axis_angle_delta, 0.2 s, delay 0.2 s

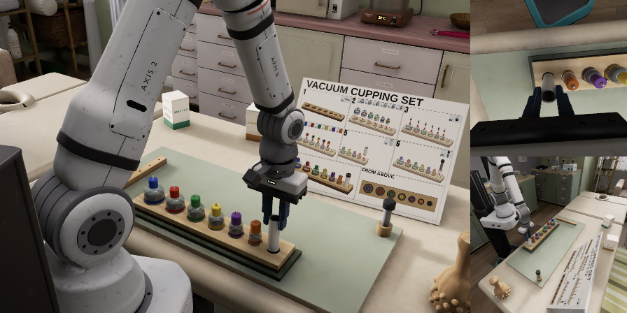R 375 -232 122, 0 0 -100, 36 93 0, 24. Base. Camera -394 -309 698, 86 18 -48, 21 -98 1

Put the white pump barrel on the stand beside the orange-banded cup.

position: 0.0 0.0 -1.1; gripper: 1.6
